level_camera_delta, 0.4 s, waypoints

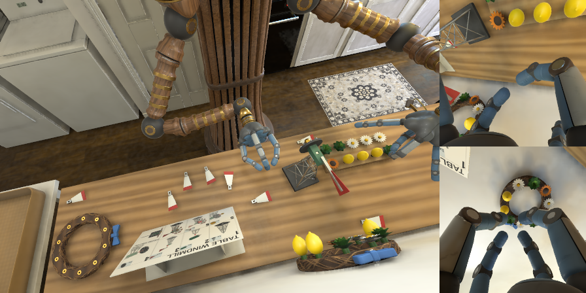R 111 715 293, 27 1 -96, 93 -26 25, 32, tips 0 -26 178, 27 0 179, 0 26 179, -27 0 179. L 565 717 321, -34 91 -22, 63 40 66, 22, tips 0 21 163, 146 0 157, 0 -21 162, -144 0 160. Base. Camera 1754, -8 88 46, 100 9 0

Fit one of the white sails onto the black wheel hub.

R500500500500500500499t500499501i500500501m500500500r500500500 L504522477485547480501t500500500i500500500m500500500r497500497 B500500500
